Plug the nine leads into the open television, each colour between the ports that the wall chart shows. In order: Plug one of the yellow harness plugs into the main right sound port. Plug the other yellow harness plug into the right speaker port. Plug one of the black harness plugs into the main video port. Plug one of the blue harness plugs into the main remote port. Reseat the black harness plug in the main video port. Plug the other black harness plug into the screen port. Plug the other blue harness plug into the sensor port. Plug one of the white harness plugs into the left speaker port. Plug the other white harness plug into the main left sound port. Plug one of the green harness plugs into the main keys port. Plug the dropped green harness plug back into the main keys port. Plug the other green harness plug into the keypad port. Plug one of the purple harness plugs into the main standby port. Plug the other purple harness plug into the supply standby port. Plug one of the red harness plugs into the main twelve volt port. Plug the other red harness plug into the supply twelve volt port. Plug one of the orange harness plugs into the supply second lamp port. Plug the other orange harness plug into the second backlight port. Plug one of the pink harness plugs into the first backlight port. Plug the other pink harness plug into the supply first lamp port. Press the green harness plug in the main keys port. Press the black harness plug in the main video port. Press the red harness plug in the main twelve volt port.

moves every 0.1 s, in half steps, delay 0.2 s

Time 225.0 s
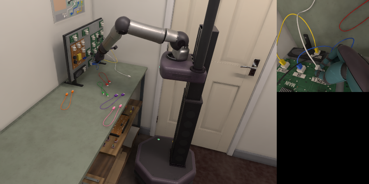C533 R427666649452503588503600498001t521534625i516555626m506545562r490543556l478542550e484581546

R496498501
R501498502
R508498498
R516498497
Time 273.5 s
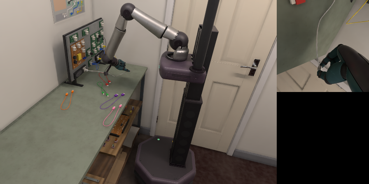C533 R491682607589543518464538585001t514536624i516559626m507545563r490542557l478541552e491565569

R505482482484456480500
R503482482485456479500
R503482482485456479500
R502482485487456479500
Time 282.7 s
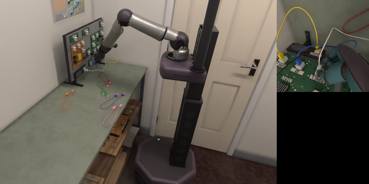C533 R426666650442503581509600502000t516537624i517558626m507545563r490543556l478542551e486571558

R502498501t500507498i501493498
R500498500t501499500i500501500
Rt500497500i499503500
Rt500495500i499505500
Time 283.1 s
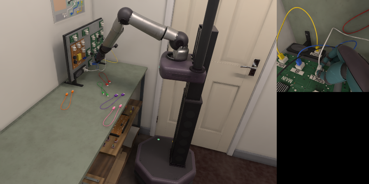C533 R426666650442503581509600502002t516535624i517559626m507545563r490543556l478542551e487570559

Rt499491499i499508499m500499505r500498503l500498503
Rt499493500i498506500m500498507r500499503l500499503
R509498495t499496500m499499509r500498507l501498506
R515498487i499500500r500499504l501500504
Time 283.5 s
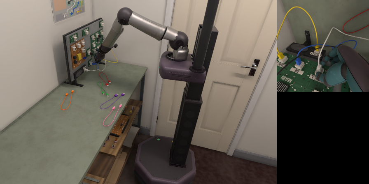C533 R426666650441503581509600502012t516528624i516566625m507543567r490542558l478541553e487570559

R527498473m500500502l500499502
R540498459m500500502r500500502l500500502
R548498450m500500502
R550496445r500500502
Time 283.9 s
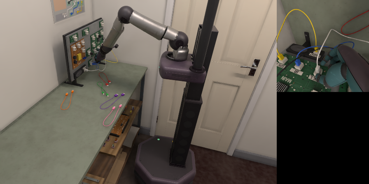C533 R429665646442503581509600502013t515527624i515567625m506543572r490541562l478540557e488567559

R538498459r500500502l500500501
R522498477m500501501
hold
Rr500499501l501500501
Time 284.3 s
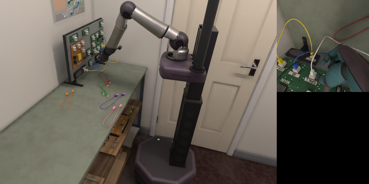C533 R435665639441503581509600502013t515527624i515567625m506543574r490541565l478540558e491561558

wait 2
R516502476499498498500l500499501
R527506450496496495500
R534510413490488486500
R535512387485484477500
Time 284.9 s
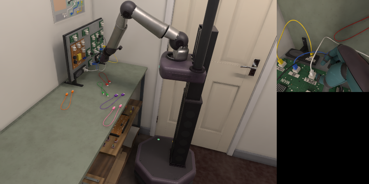C533 R436665637441504581510600502013t515527624i515567625m506544574r490540566l479539560e491560557

R533514371481478470500e523466416
R529514366478474469500e523474395
R526514369476472468500e525486382
R522516372476470468500e525504367
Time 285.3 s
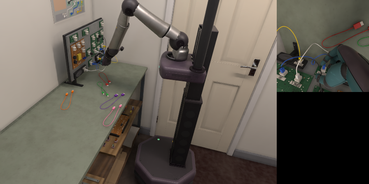C533 R441668619435518574522598496013t515527624i515567625m506544574r490540566l478539560e495554546

R518518380476470468500e526514371
R516518387476468468500e526516392
R517518395476468468500e523510422
R516518401476468470500e519504451
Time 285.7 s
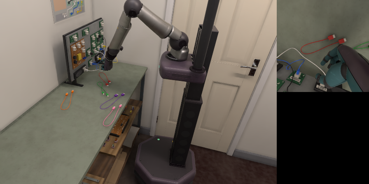C533 R444672598429539559540591488013t515527624i515567625m506544574r490540566l478539560e499555527

R514518408476468470500e514498471
R512518415476468470500
R511518419476466470500
R513520425476466470500
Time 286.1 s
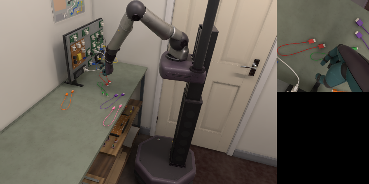C533 R446676581429558539558580486013t515527624i515567625m506544574r490540566l478539560e502555520

R514520433476466470500
R511518440476466470500
R513518446476466470500
R512518450476466470500
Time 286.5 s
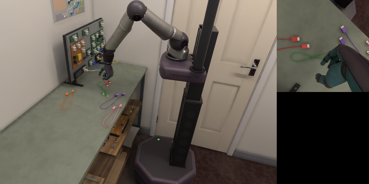C533 R448679567435574518573567488013t515527624i515567625m506544574r490540566l478539560e501555521

R512518457476466470500
R512518463474468470500
R512518469474468470500
R512516476474468470500
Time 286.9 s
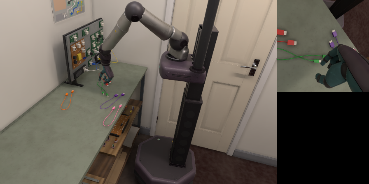C533 R450683558447585496585553495013t515527624i515567625m506544574r490540566l478539560e498558524

R511516480476468470500
R511514486476468470500
R510514493476470468500
R510514499476470468500
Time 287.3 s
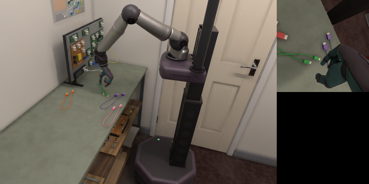C533 R452686553465590476593538505013t515527624i515567625m506544574r490540566l478539560e493563529

R510514505475470466500
R509514510475470466500
R507514517475472466500
R504514522475474466500e468594539
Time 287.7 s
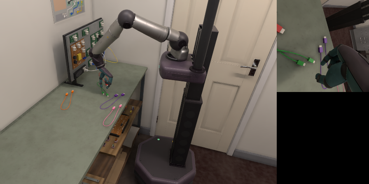C533 R454688552487590459596521517013t515527624i515567625m506544574r490540566l478539560e487573536

R504516526475474464500e473604542
R504516528476476463500
R505522515481480470500
R506526500485486479500
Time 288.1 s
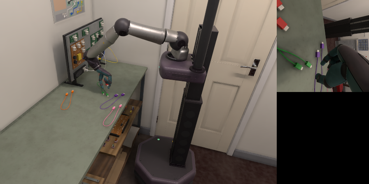C533 R456691555512584447595506530013t515527624i515567625m506544574r490540566l478539560e483588543

R506522492
hold
hold
hold
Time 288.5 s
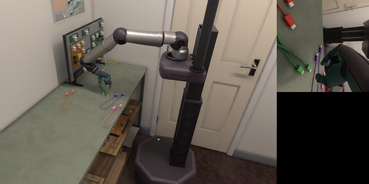C533 R457694555526577442593497537013t515527624i515567625m506544574r490540566l478539560e482597546

hold
hold
R504528505488502493500
R504556507476504488500
R507566508476504488500
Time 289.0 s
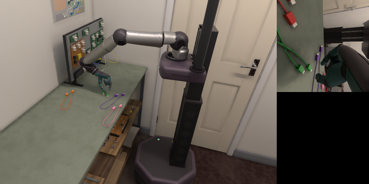C533 R457695555526577441593497537013t515527624i515567625m506544574r490540566l478539560e481598547

R504554505484502494500t500505500i500495500
R504532501
Ri500495500
R502506501t500504500i501494500
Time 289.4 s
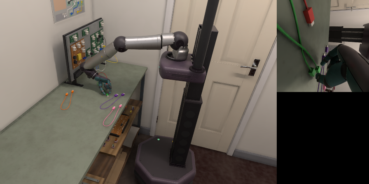C533 R457704555529568433593496536009t515530624i515564626m506544574r490540566l478539560e482613555

Rt502504500i501495500
Rt502505500i501494500
Rt501505500i501492499
Rt501505500i501491499
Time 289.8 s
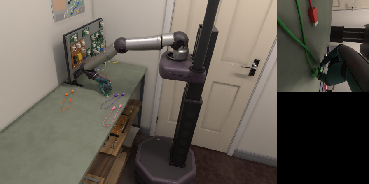C533 R457704555529568433593496536004t514533624i515561626m506544574r490540566l478539560e482614555

R502502499t501501500i501490499
R502496499t502504498i502491497m500500499l500500499
R502486499t502509497i502487495m500500497r500501498l501500498
R502472499t503514495i503485494r500500497l501500497
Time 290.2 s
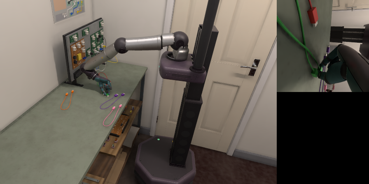C533 R457704555529568433593496536002t514534625i515559627m506544574r490540566l478539560e482614555

R502460499t502514496i502489496m500500497r500500497
R504466501t501510497i501494498m500500497r500500497l501500497
R502478501t501507498m500500497r500500497
Rt501507498m500500497r500500497l500500498
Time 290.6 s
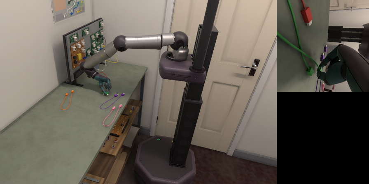C533 R457700555529568433593497536001t515534624i516557626m506544571r490540563l479539557e482608553

Rm500500497r500501498l500501498
hold
hold
R513482515501502502500t501511497i501489497m500500499r499501499l500501499
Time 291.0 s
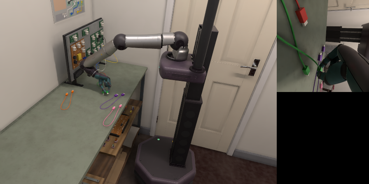C533 R457699555529568433593497536002t514534624i516558626m506544567r491541560l479540554e482607553

R524464530502504506500t502514496i502486496m500500498r499501498
R538446545505512515500m500500497l500501498
R553440551507518525500i503486495r500501498
R565438556512524532500t502515495i503485494m500501498r500501498l500501498
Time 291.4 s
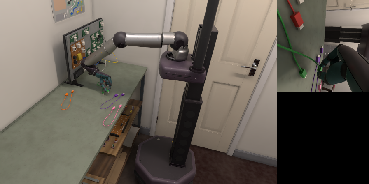C533 R459695559525570433594499534001t514535624i516558627m506544565r490541558l479541553e481599552

R575438561515528535500t502518494i503482493
R577440563517530535500t503520492i503480491r500501499
R579442562517532535500t503523491i503478490r500501499
R577444563517532535500t504525490i503475489
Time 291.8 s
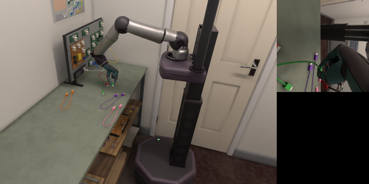C533 R469686568501577436597515520001t514535624i518557626m506545563r490542557l478542551e485575551

R577446561517534535500t507526489i499473487
R575448561518534532500t510526489
R572450560518534532500t510519493i503480491m500500499
R568452561517534530500t509512496i502487495
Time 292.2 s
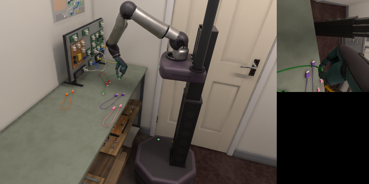C533 R480677578475580446594533504000t511536624i516557626m507545563r490543556l478542551e493557553

R566454560517536530500t507513496
R563456563517536530500i502487496
R560456561519538530500t501514496
R558458560519538530500
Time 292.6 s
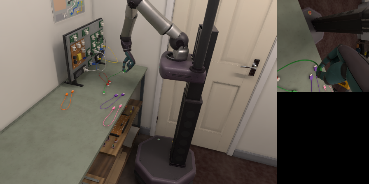C533 R489670588451578461587549490001t517535624i516557626m507545562r490543556l478542551e502544557

R556458561519538528500t500514495i502485494
R551460560519538528500t500513496i502486495
R546460562521538527500
R542462563521540527500
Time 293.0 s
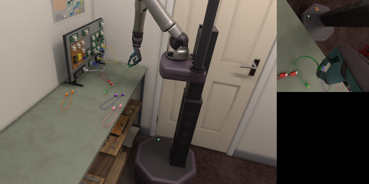C533 R497663599433572481574564479001t516535624i516558626m507545562r490543556l478542551e512534562

R538462564520540525500
R534462565520540525500
R530462566520540525500
R524464566520540525500
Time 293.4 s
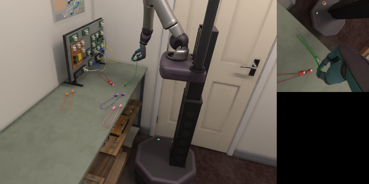C533 R503656610421561505558577473001t516535625i516558626m507545562r490543556l478542551e522528566

R518466568520542525500
R510466570520542523500
R505466572520542523500
R495468575520540523500
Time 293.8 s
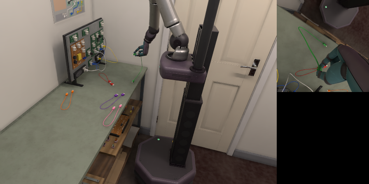C533 R506650622418548530540587470001t516535625i516558626m507545562r490543556l478542551e528524569

R487468577521542523500t500515495i503485495
R476470580521542523500t499513495i502486495
R464470584521542521500t500516494i503483493
R447472589521542521500t501518493i503480492
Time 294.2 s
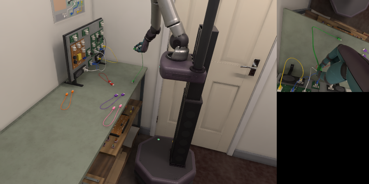C533 R504644636422533553522594473001t515535624i516558626m507545562r490543556l478542551e529524570

R429472592521542521500t502521492i504478491
R413476595520540519500t503524491i505476490
R398478593518538518500t503526489i505474488
R388482588517532516500t504527488i505473487
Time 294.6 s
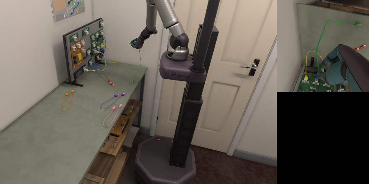C533 R495640651434518573506598481001t514535624i516557626m507545562r490543556l478542551e521529569

R380486582515528514500
R374490575512522511500i505472487
R371492572509516508500
R377494564
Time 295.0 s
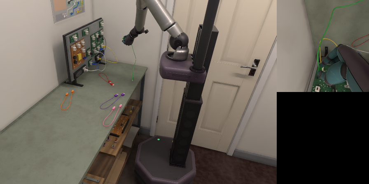C533 R476637666446507584496599489000t513537624i517558626m507545562r490543556l478542551e509538567

R386496557
R397498547
R408498540t507525489
R420498532
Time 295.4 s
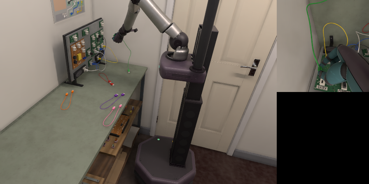C533 R457636676450504586494599492000t512537623i517558626m507545562r490543556l478542551e504545572

R433500528
R444500523t505519493i503479491
R455500518t504511497i501486495
R470498511
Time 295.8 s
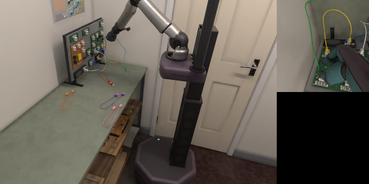C533 R445637681449504586494599492000t514537624i517558626m507545562r490543556l478542551e503549579

Rt502514496i502483494
Rt502518494i504480492
Rt502520493i504478491
Rt503523491i504475489
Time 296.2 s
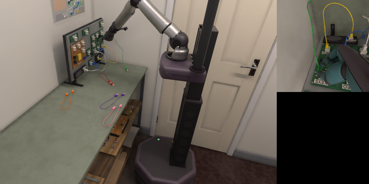C533 R441637683449504586494599492001t515535625i516557626m507545562r490543556l478542551e503550582

Rt504525490i502473488
R502498499499500502500t505528488i504471486
R499498498492496509500
R496498499488492514500
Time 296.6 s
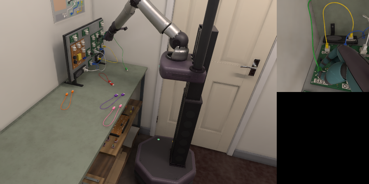C533 R441636683449504586494599492000t512535624i516557626m507545562r490543556l478542551e503550582

R494496500488492514500
R494494502
R492496500
hold
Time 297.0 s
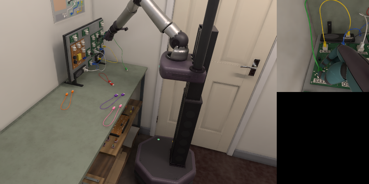C533 R440636683445505584488598486000t512535624i516557626m507545562r490543556l478542551e509548589

R492498500
R492498502
R490498503499500498500
R486496502501500496500
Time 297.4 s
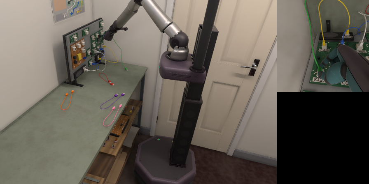C533 R439636683445505583487598486000t512535624i516556626m507545562r490543556l478542551e510548590

R484496503503500495500
R480496502503500495500
R478496502503500495500
R475496501
